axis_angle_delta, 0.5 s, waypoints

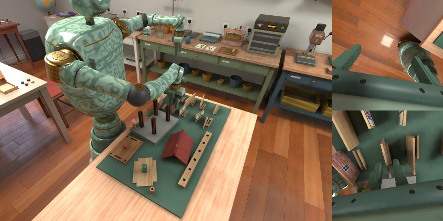R 451 49 59, 0 -1 -100, 97 -25 0, 24. L 378 481 193, 0 0 -100, 0 -100 0, 110. Base. Camera 619 -767 710, -19 74 -64, 97 26 1

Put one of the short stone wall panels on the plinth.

right position: 0.0 0.0 -0.2; rotation: 0.95 0.32 0.00 0.5; gripper: 0.0
left position: 0.0 0.0 0.0
base: 0.0 0.0 0.0
